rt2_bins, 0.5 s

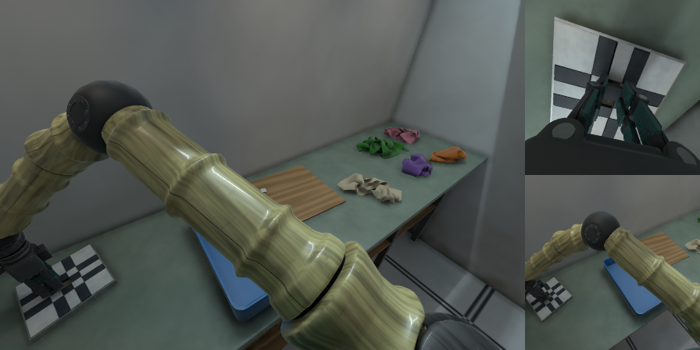R 759 271 54, 0 1 -100, 97 26 0, 25. Base. Camera 123 -51 706, 66 -46 -60, -57 -82 0

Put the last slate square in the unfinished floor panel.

0 128 128 125 128 128 128 210 128 128 128
